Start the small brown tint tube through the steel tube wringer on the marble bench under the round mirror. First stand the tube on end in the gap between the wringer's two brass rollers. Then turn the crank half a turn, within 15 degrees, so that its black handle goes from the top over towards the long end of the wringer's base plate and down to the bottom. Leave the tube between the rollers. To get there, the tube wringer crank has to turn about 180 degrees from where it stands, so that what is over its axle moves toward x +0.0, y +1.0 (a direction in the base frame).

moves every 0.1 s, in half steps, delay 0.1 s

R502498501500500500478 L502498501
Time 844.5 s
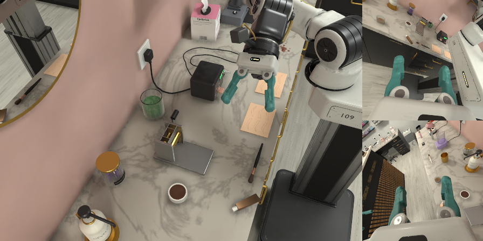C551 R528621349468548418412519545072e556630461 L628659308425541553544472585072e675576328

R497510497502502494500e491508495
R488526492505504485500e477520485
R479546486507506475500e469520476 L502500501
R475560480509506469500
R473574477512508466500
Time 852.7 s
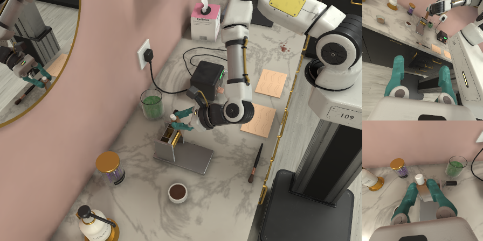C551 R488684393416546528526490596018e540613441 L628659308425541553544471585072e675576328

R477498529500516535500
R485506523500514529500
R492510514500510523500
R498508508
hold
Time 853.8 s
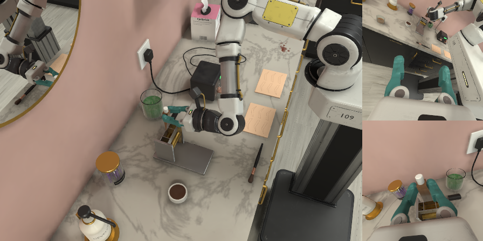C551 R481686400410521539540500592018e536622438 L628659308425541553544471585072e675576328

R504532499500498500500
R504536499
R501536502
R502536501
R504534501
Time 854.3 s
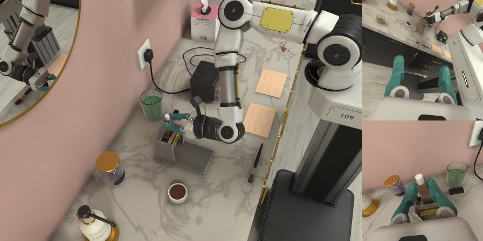C551 R482694399410521538539500592018e534628436 L628659308425541553544471585072e675576328

R504530501
R504526501
R502520501
R504518501
R504514501
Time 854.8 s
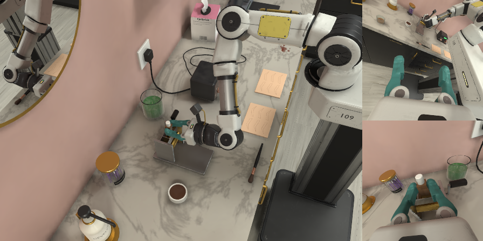C551 R482702399410521538539500592018e533634434 L628659308426541553544471585072e675576328

R504510501
hold
hold
hold
hold
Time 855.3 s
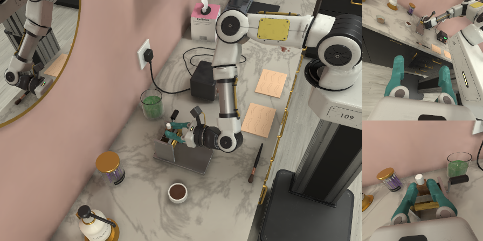C551 R482705399410521538539500592018e533636433 L628659308426541553544471585072e675576328

hold
R504496501
R506496502
hold
hold
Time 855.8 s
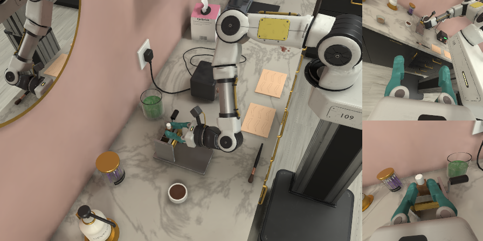C551 R482705399410521538539500592018e533636433 L628659308426541553544471585072e675576328

hold
R504498501500500500522
hold
hold
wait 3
R511494497
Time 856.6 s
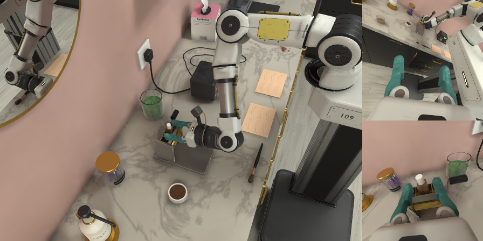C551 R482705399410521538539500592040e533636433 L628659308426541553544471585072e675576328

R528490491
R540488485499496498500
R546484485498490493500
R537478494500482487500
R521468508499476481500
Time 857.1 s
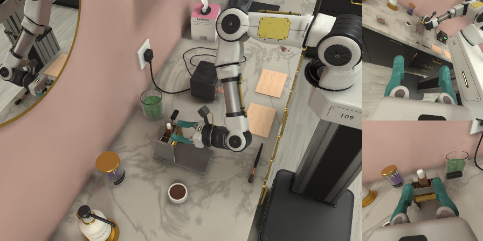C551 R489703397409524535536500593040e533634434 L628659307426541553544471585072e675576328

R505460526498470479500
R494454540499468477500
R487460550499468477460
R481470557499468477500
R478484560497468476500e561406514
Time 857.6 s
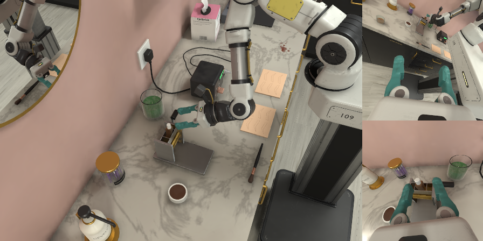C551 R489694403409541512512496599040e543611445 L628659308426541553544471585072e675576328

R475502562497466474500e550430507
R475518557499468475500
R476532551499470477500
R482538540500474479500
R489540530500480485500
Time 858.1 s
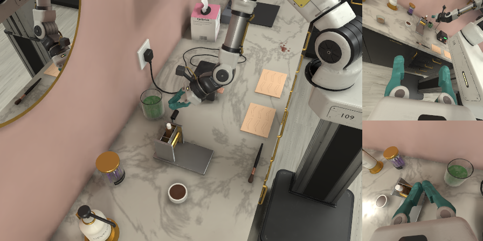C551 R483696417420558488484498599000e554598450 L628659308425541553544471585072e675576328

R493534517500488492500
R495526509
R499516502
hold
R502500501500500500500
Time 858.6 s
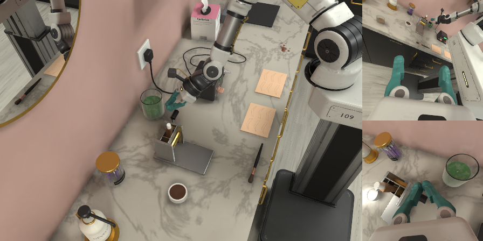C551 R481704421426564480474500597000e555605454 L628659308426541553544472585072e675576328

hold
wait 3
R501498498
hold
R500498500
hold
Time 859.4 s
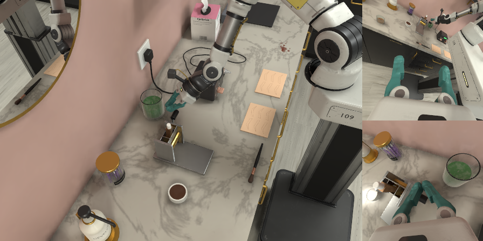C551 R480704421426564480474500597000e554605454 L628659308425541553544472585072e675576328

hold
hold
R504498499
R507502496
R509504497
R512506495
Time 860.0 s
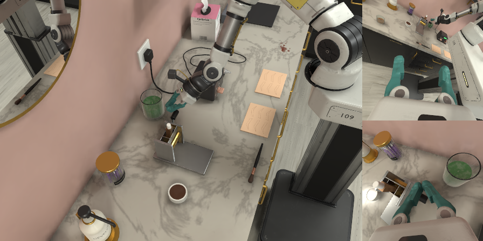C551 R481705420426564480474500597000e554605454 L628659308425541553544472585072e675576328

R512506495500502500500
R512506495
R512504495
R512502495500502500500
R514502496
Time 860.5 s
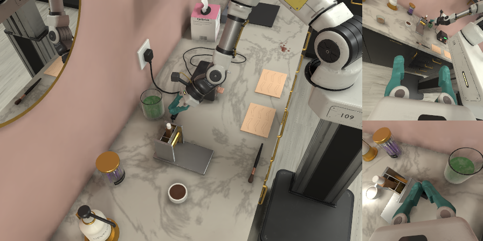C551 R483707419425564481475500597000e554606454 L628659308425541553544472585072e675576328

R514502496500502500500
R514504496498502499500
R514504496
R514506496500502500500
R512508495
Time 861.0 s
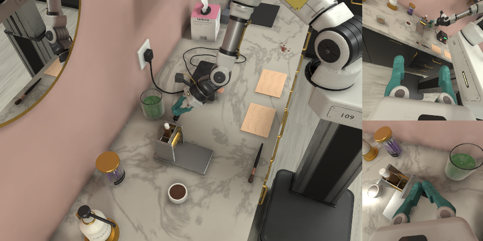C551 R486707418425563482477500597000e554606454 L628659308425541553544472585072e675576328

R512508495500502500500
R512510495501502498500
R512512495501502498500
R509512497500504500500
R507512496
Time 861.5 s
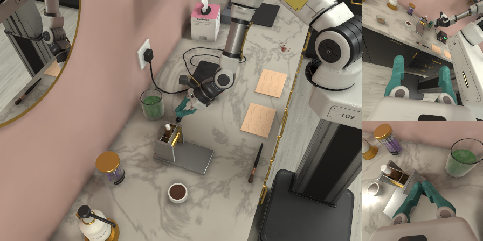C551 R489708417424563484479500598000e553606454 L628659308425541553544472585072e675576328

R505510497
R505510497
R505512497
hold
R503512497
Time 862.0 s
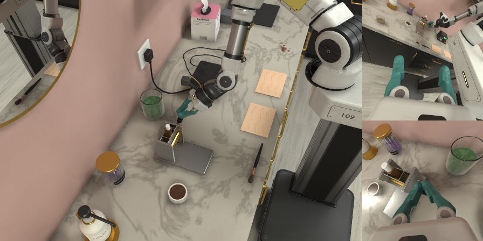C551 R490708417424563485480500598000e553607454 L628659308425541553544472585072e675576328

R502512499499502498500
R502512499
R502512499
R501512498
R500512500
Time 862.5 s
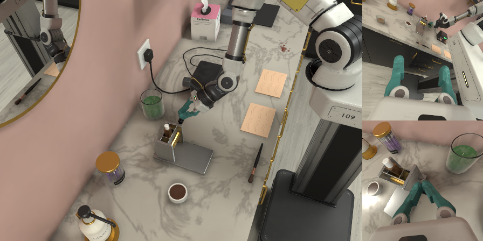C551 R491709416424563485481500598000e553608454 L628659308425541553544472585072e675576328

R500512500
R500514500
R500514500501502498500
R498514499
R498514499
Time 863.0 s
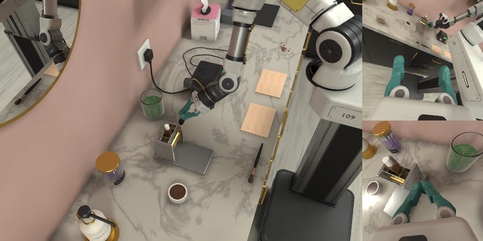C551 R491710416423563486481499598000e553608454 L629659308425541553544472585072e675576328

R498516499
R498516499
R498516499
R498516499499502498500
R498518499
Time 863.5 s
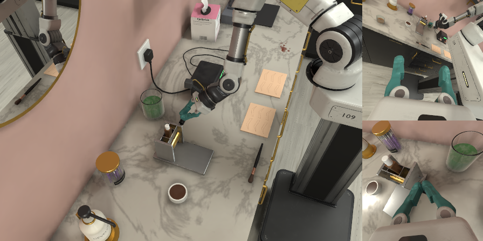C551 R492710416423563486482499598000e552609454 L629659308425541553544472585072e675576328

R498518499
R498518499
R496518499
R496518499
R496520499499502498500
